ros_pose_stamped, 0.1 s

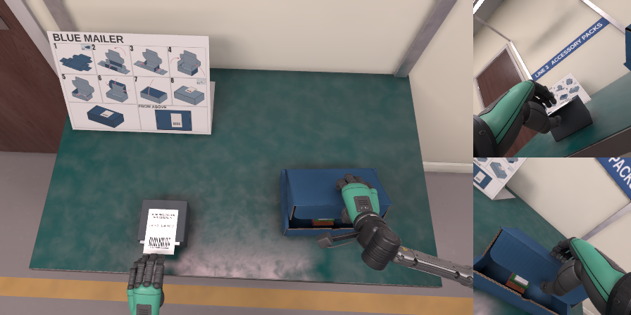R 572 -3 920, 23 -2 -97, 97 -3 23, 58, tips 14 10 125, 21 83 125, 4 83 125, -12 80 121, -27 79 109. L 461 450 860, 89 -11 -45, -45 6 -89, 26, tips 15 -26 125, 21 -68 125, 4 -67 126, -12 -67 121, -28 -70 109. Base. Camera 297 270 1848, 40 -2 -91, -6 -100 0
right_pose: {position: {x: 0.5721, y: -0.0031, z: 0.9201}, orientation: {x: 0.713, y: 0.691, z: 0.077, w: 0.088}}
right_gripper: {position: 0.0579}
right_thumb: {thumb_x: 0.0138, thumb_y: 0.0101, thumb_z: 0.1246}
right_index: {index_x: 0.0206, index_y: 0.0827, index_z: 0.1251}
right_middle: {middle_x: 0.0041, middle_y: 0.0833, middle_z: 0.1253}
right_ring: {ring_x: -0.0121, ring_y: 0.0797, ring_z: 0.1213}
right_little: {little_x: -0.0274, little_y: 0.0794, little_z: 0.1090}
left_pose: {position: {x: 0.4607, y: 0.4498, z: 0.8597}, orientation: {x: -0.563, y: 0.639, z: -0.393, w: 0.347}}
left_gripper: {position: 0.0262}
left_thumb: {thumb_x: 0.0151, thumb_y: -0.0262, thumb_z: 0.1248}
left_index: {index_x: 0.0211, index_y: -0.0675, index_z: 0.1250}
left_middle: {middle_x: 0.0043, middle_y: -0.0672, middle_z: 0.1256}
left_ring: {ring_x: -0.0124, ring_y: -0.0672, ring_z: 0.1211}
left_little: {little_x: -0.0279, little_y: -0.0696, little_z: 0.1089}
base: {forward: 0.0000, left: 0.0000, turn_left: 0.000}

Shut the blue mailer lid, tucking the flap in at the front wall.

right_pose: {position: {x: 0.5722, y: -0.0040, z: 0.9169}, orientation: {x: 0.715, y: 0.690, z: 0.075, w: 0.085}}
right_gripper: {position: 0.0435}
right_thumb: {thumb_x: 0.0149, thumb_y: 0.0121, thumb_z: 0.1245}
right_index: {index_x: 0.0206, index_y: 0.0810, index_z: 0.1251}
right_middle: {middle_x: 0.0042, middle_y: 0.0823, middle_z: 0.1253}
right_ring: {ring_x: -0.0121, ring_y: 0.0787, ring_z: 0.1212}
right_little: {little_x: -0.0274, little_y: 0.0801, little_z: 0.1090}
left_pose: {position: {x: 0.4619, y: 0.4498, z: 0.8594}, orientation: {x: -0.563, y: 0.639, z: -0.393, w: 0.347}}
left_gripper: {position: 0.0267}
left_thumb: {thumb_x: 0.0152, thumb_y: -0.0262, thumb_z: 0.1248}
left_middle: {middle_x: 0.0043, middle_y: -0.0678, middle_z: 0.1252}
left_ring: {ring_x: -0.0127, ring_y: -0.0670, ring_z: 0.1210}
left_little: {little_x: -0.0279, little_y: -0.0697, little_z: 0.1089}
